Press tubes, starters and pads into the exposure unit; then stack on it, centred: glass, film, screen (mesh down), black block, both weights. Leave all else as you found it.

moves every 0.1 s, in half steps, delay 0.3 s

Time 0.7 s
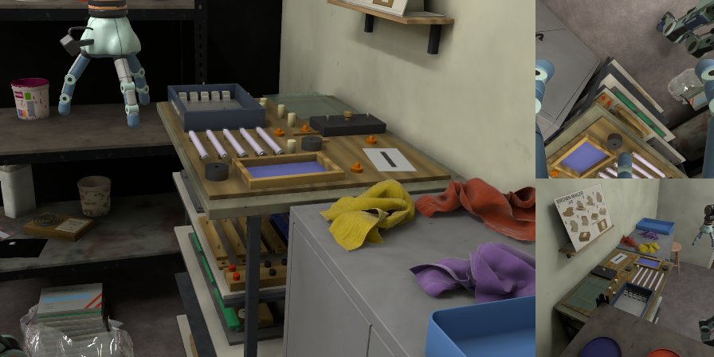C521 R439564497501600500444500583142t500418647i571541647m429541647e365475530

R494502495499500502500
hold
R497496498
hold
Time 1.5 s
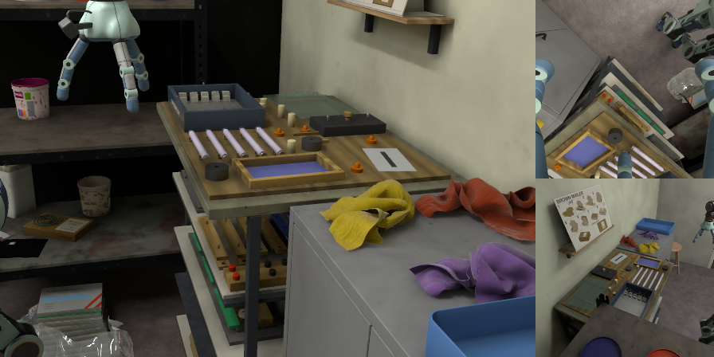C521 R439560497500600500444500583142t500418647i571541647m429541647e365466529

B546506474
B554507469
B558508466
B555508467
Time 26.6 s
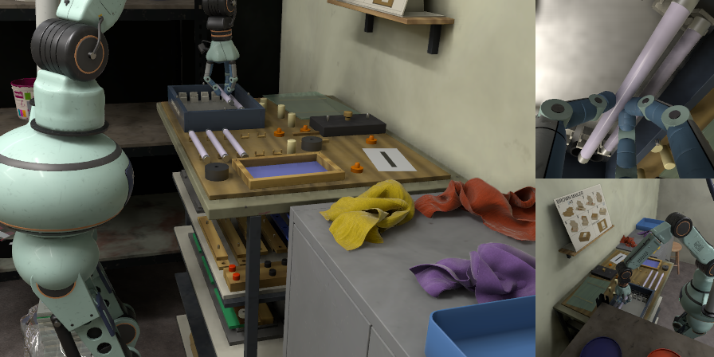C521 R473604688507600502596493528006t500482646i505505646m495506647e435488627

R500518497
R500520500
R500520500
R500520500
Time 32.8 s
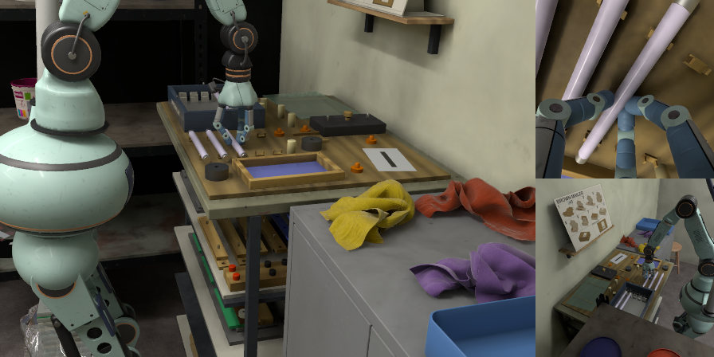C521 R486614606500600500596500530007t500480646i506505646m495505646e444477591

R491432518500500503500
R482422539498500506500
R470446568496500509500
R459478589496500512500
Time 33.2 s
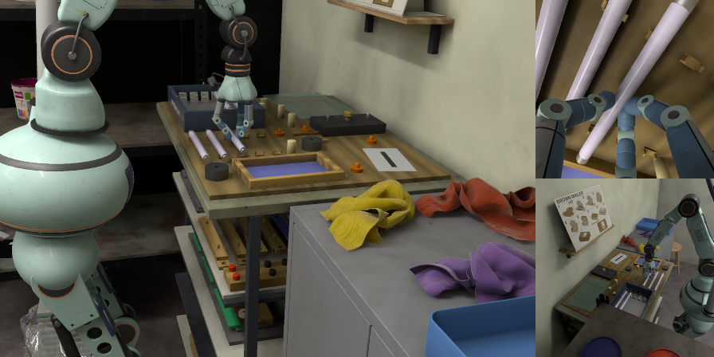C521 R486609606500600500596500530006t500481646i506505646m495505646e440474589

R454498600498500513500
R452502603498502513500
R453502602498502513500
R452504603498500513500
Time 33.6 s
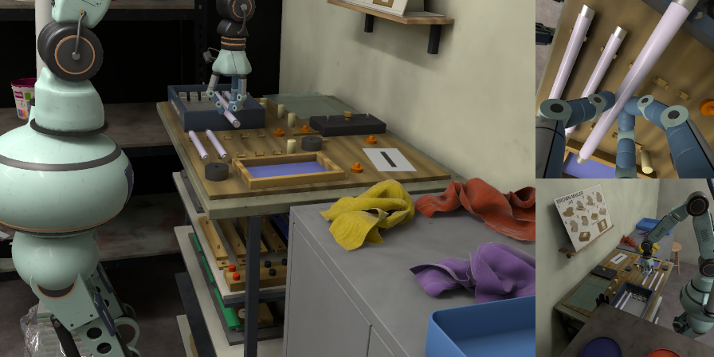C521 R479597619495600498595506529006t500481646i506505646m496505646e432471592

R454504600498500513500
R453504602498500513500
R452504603498500513500
R453502602498500513500
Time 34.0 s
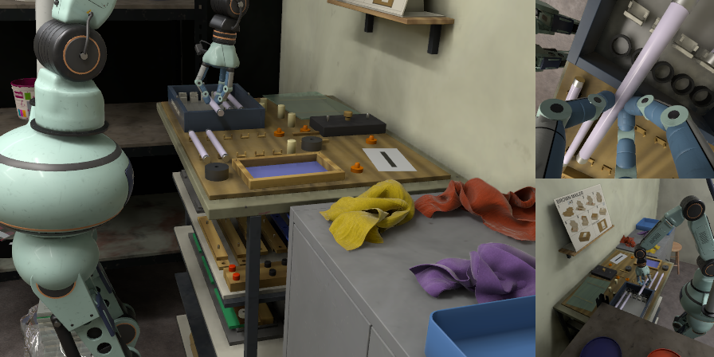C521 R469598642486599495595515529006t500481646i506505646m496505646e434474602

R453502602498500513500
R455504596498500513500
R466506574500502510500
R476508549500502507500
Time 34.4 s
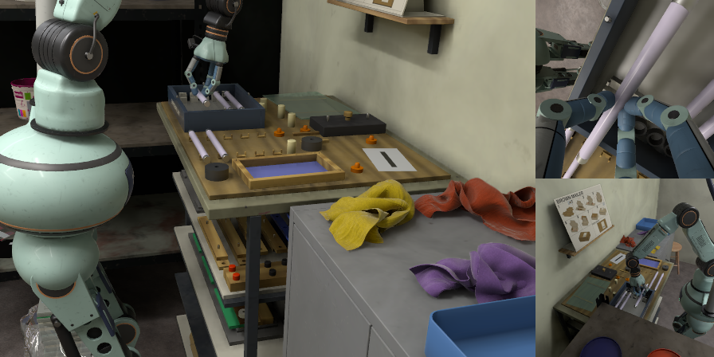C521 R458598663476597492593525528006t500481646i506505646m496505646e435480615

R488506523
R498502506502500501500
hold
hold
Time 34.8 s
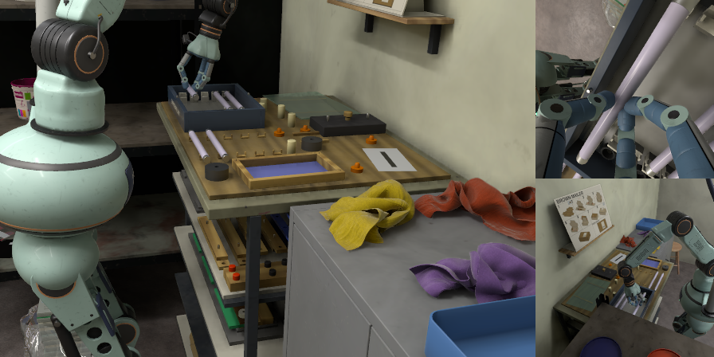C521 R450599680469595490591532527006t500481646i506505646m496505646e435487626

R499514502
R498528503
R498534503
R500532500
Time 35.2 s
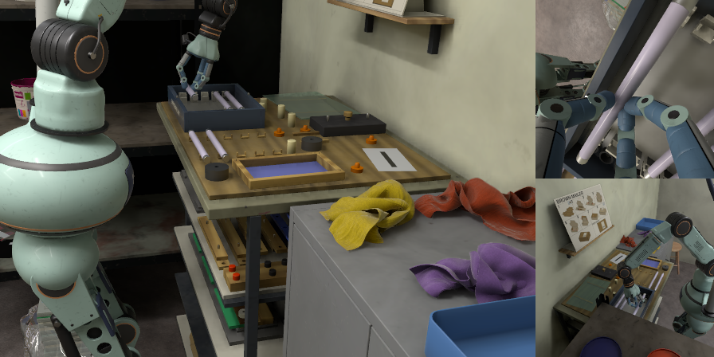C521 R450599681469595490591532527006t500481646i506505646m496505646e435487626

R501524496
R502518494
R501516496
R500518497
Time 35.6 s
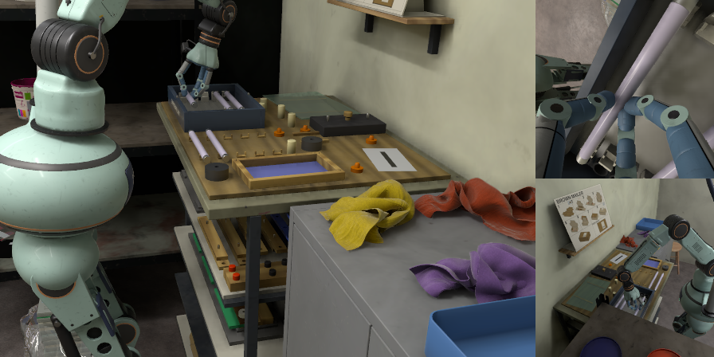C521 R449606681469595490591533527006t500481646i506505646m496505646e436490629

R500520500
R499520502
R499518502
hold
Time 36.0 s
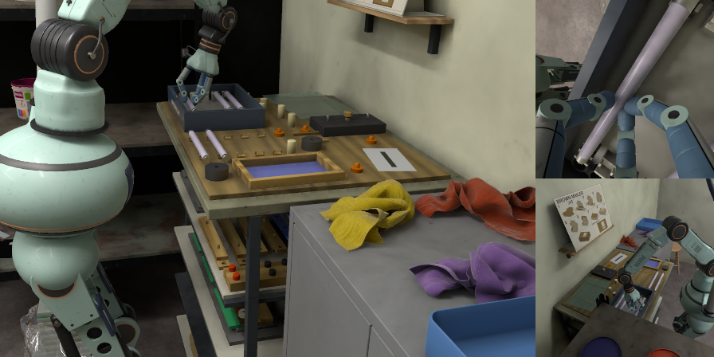C521 R449609680469595491591532527006t500481646i506505646m496505646e437492630

hold
R498510499t500524487i475485478m526484477
R499504502t500514494i490493490m510493490
R499496502t500501499i508504499m491504499
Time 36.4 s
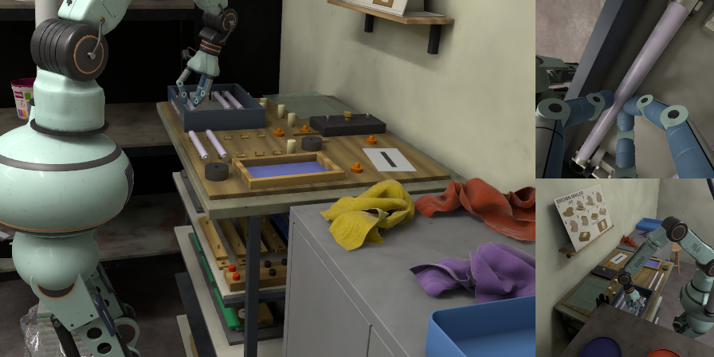C521 R450610680468594491590533527006t500480646i505504645m495504646e438493630

R500484500t500496501i516508501m484508501
R501458496t500495501i515507502
R505440484501500498500m488506502
R515450452502500494500t500498500m495502501
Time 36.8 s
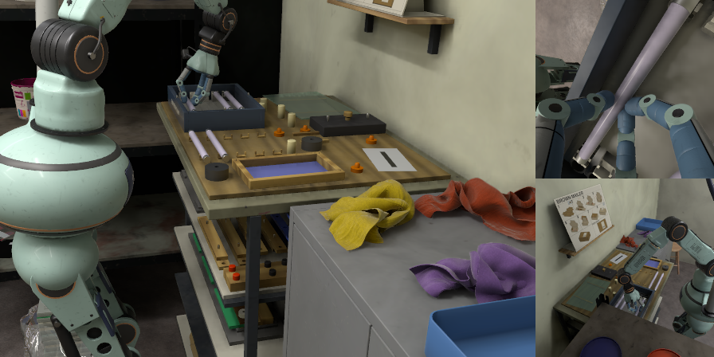C521 R449609681469594490590533527010t500480646i508506644m493506644e438492630

R525470422502500491500
R530486405503500490500
R532496399504500488500
R531500401504500488500
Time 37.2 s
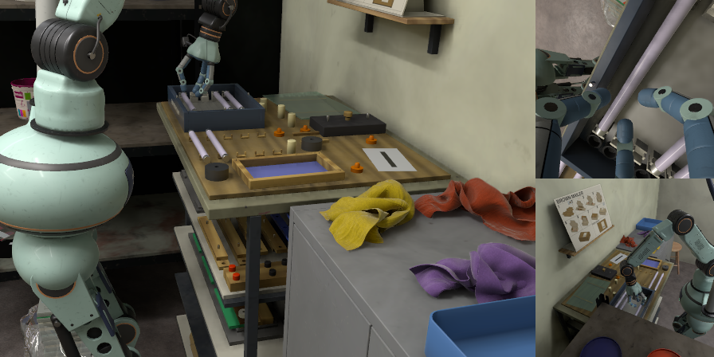C521 R452599673472596492591530528033t500475647i521512646m479512647e435485623

R531500401501500488500
R531500401501498488500
R532500399501498488500
R532500402502500487500
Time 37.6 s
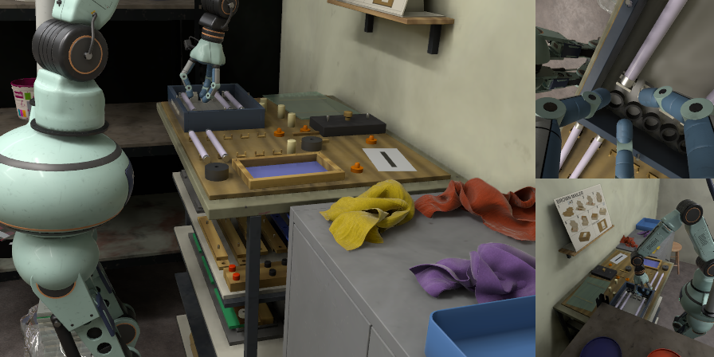C521 R459598652480598495594521528033t500475647i521512646m479512647e433476609

R532500402502500487500
R532500402501500488500
R531502401501500488500
R531504404501500488500
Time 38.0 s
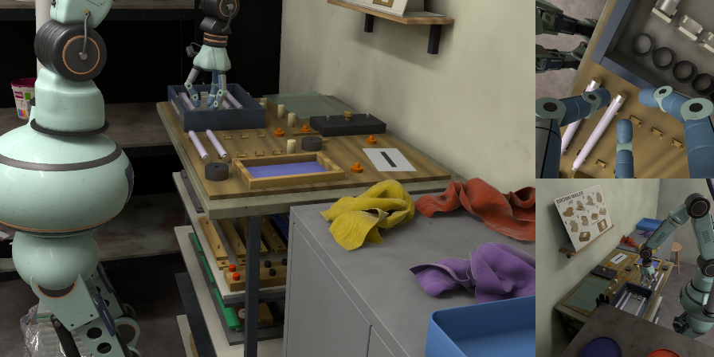C521 R466598630489599498595511529033t500475647i521512646m479512647e430471597

R529508412501500488500
R521520438502500491500
R511530468
R505522489
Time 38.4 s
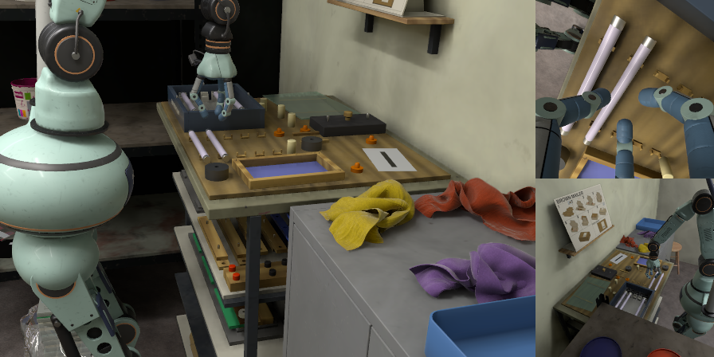C521 R473599609497600500596503529033t500475647i521512646m479512647e427468587

R501508498
R499502502498500499500
hold
hold
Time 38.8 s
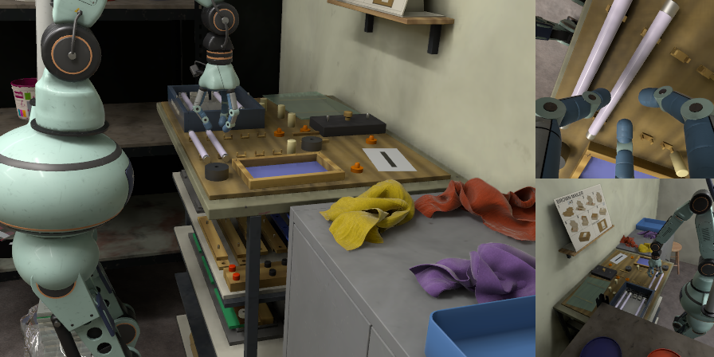C521 R475603603499600501596500529033t500475647i521512646m479512647e429469585

R503520500
R503540500
R500548500
R500544500
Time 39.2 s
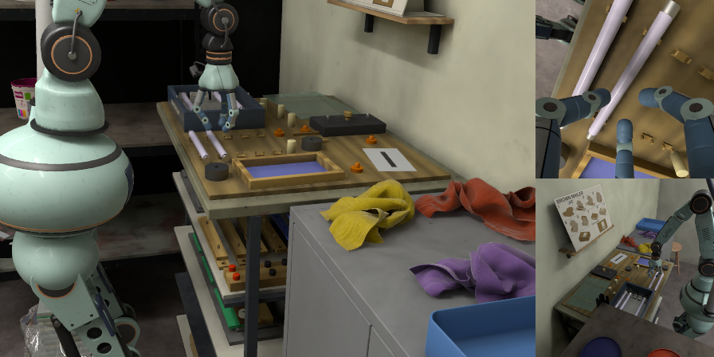C521 R475604603500600500596500529033t500475647i521512646m479512647e430469586

R500528500
hold
hold
hold
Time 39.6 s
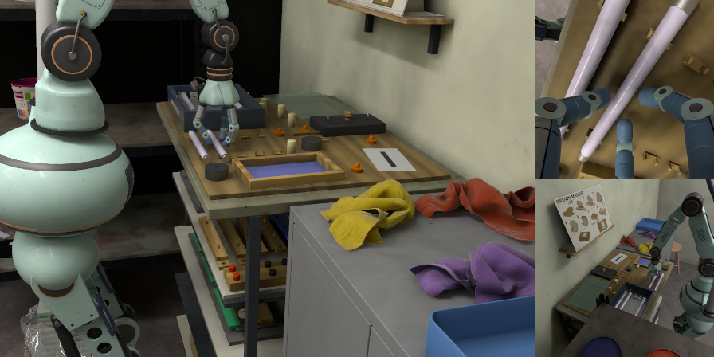C521 R475614603500600500596500529033t500475647i521512646m479512647e438473589

Rt500505500i496498500m505497500
hold
Rt500505500i496498500m505497499
Rt500505500i496497500m505497499
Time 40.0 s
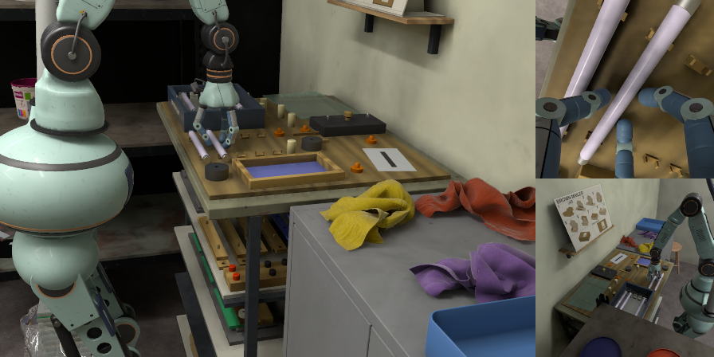C521 R475614603500600500596500529033t500475647i521512646m479512647e439473589

Rt500500499i496497500m505497500
Rt500499500i496497500
Ri496497500m505497500
Ri495497500m506497499
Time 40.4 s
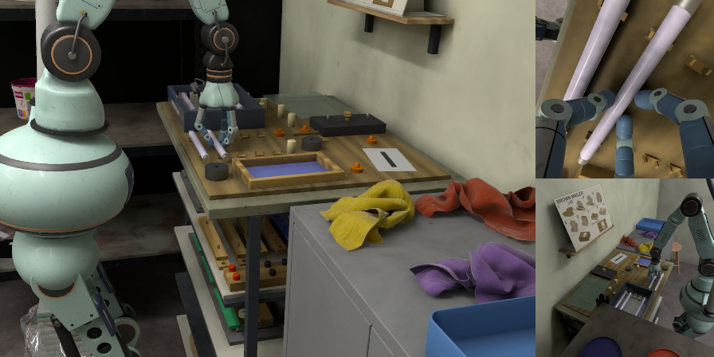C521 R475614603500600500596500529022t500481647i517510647m484509647e439473589

Ri495497500m506496499
Ri495497499m505496499
Ri494497499m505496499
Ri494496499m506496499
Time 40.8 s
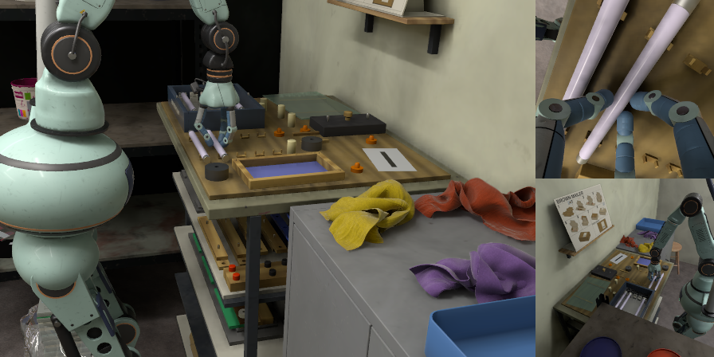C521 R475614603500600500596500529017t500478647i513507647m489507647e439473589

Rm506496499
Ri495496499
Rt500512495i488491491m513491490
Rt500521490i476485481m524484480
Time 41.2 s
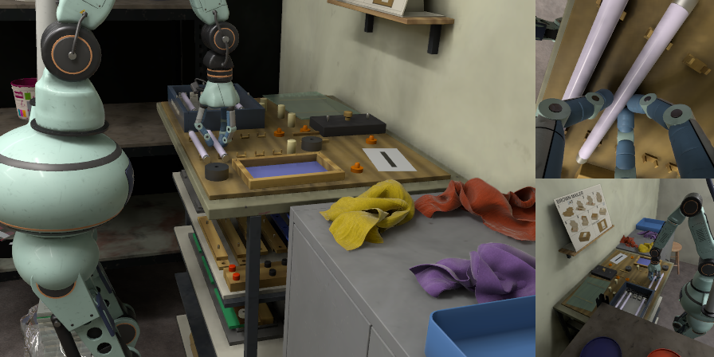C521 R476614603500600500596500529012t500478647i508506648m492506648e439473589

Rt500528484i469481471m531480470
hold
R498488499
R500466500m529481472
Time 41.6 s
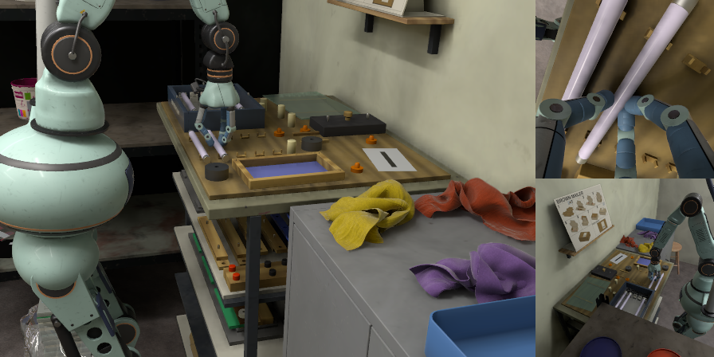C521 R476614603500600500596500529007t500480647i506505646m495505646e439473589

R497442510
R494422528
R487432555499500502500
R480464585
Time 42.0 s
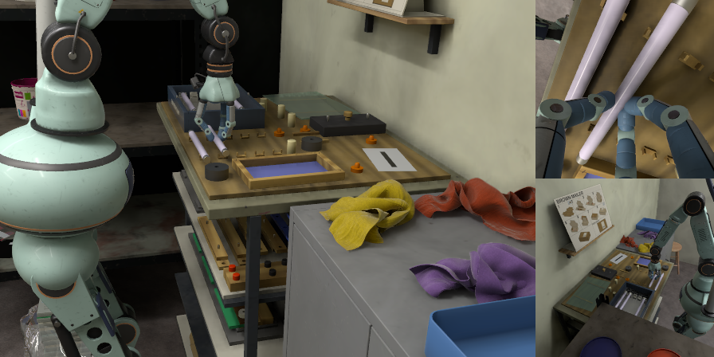C521 R475609603500600500596500529006t500481646i506505646m496505646e436472588

R479490603499500504500
R477500609
R477502609500500503500
R474504610500500503500
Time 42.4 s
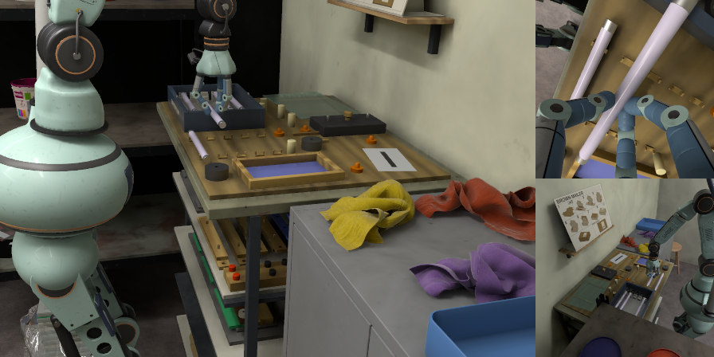C521 R472597617500600499596501529006t500481646i506505646m496505646e425468587

R474504610502500504500
R477504609502500504500
R478504608
R475504608500500503500
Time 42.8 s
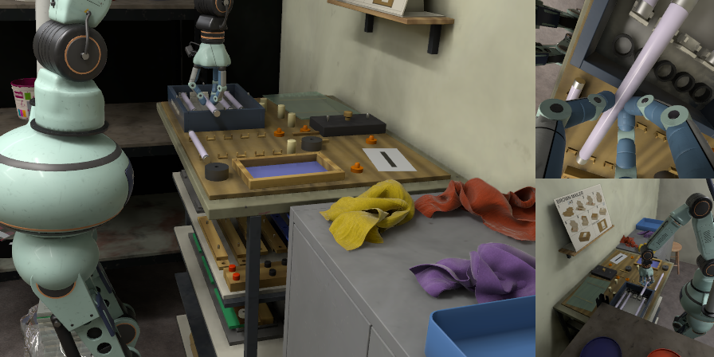C521 R467598641498600498596503529006t500481646i506505646m496505646e428470598

R475504608501500506500
R476504607
R479502593
R485502568502498501500
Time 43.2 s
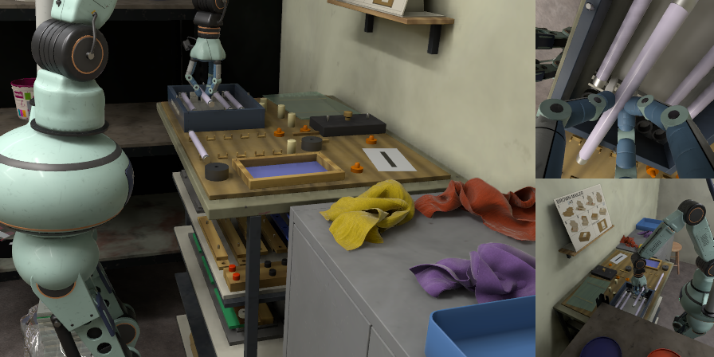C521 R461598664495600497596505529006t500481646i506505646m496505646e429476610

R490502540
R495500516
hold
hold
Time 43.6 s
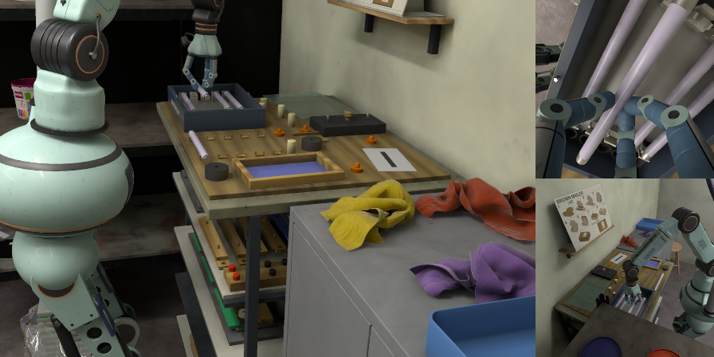C521 R457598682494600498595507530006t500481646i506505646m496505646e430482622

hold
R502514501500502500500
R502530504500504500500
R502536504
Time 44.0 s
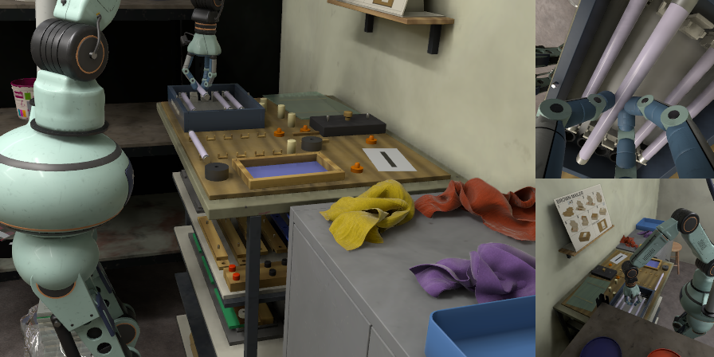C521 R457598683494600498595507530006t500481646i506505646m496505646e430483623

R502532501
R500524497
R501518496
R501516496i471482473
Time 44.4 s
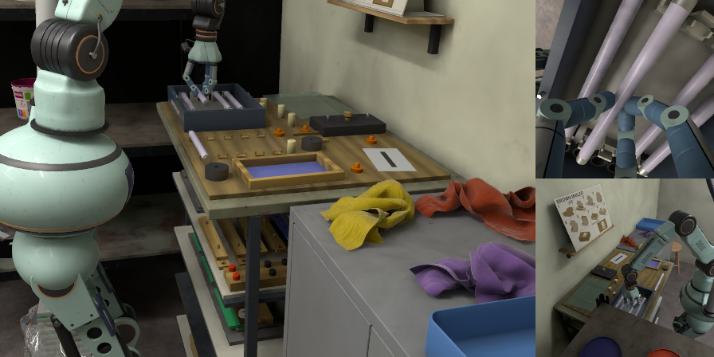C521 R457604684493600498596507528006t500481646i506505646m496505646e431485625

R500518497
R500520500
R500518500
R500520500m529481473
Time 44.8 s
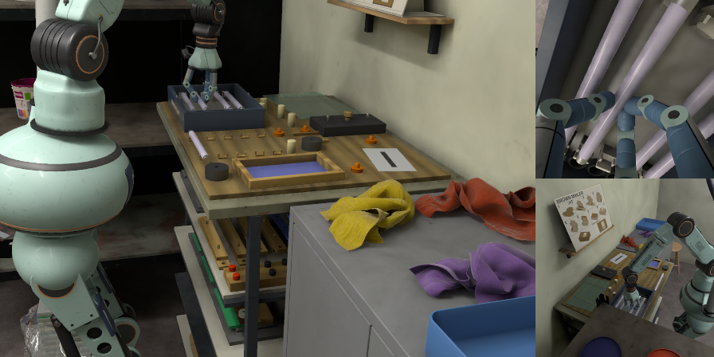C521 R457608683494600498596507528006t500481646i506505646m496505646e433487627

hold
Ri471482474
hold
R500518500t500526486i472482475m528482474
R500512500t500519491i481487484m519487483
R500506500t500506498i500499496m500498496
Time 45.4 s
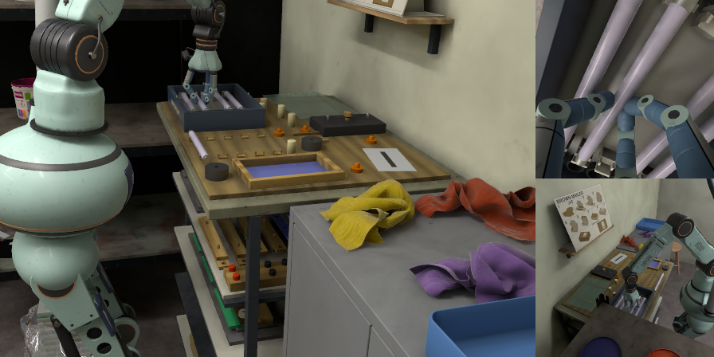C521 R457609683493600499596507528006t500480646i505504646m496505646e433488628

R499496502t500496501i514507501m485507501
R500484500t500495500i515507501m484507501
R500458493t500495500i515506502m484507502
R503440480t500497500i508504501m492504501
R504452444499500502500i503502501
R508476412
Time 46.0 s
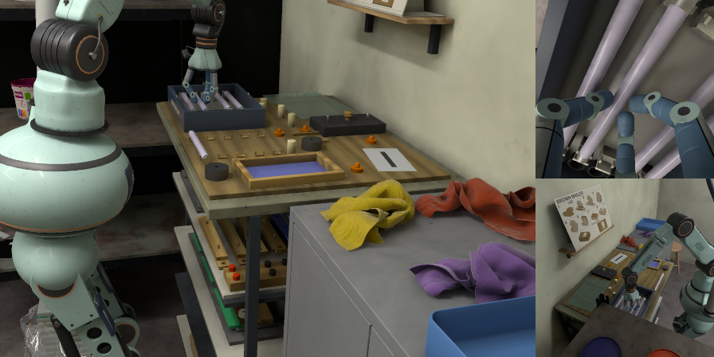C521 R457608683493600498596507528021t500478646i514509645m486509646e433487627

R510492395t500501500
R510498395
R510500395
R508500394
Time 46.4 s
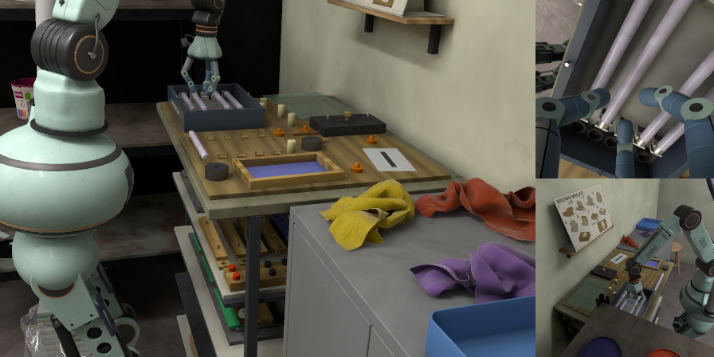C521 R458598672493600498596507528034t500475646i522513647m479513646e430479616

R508500394
R510502395499498502500
R510502395
R510500395
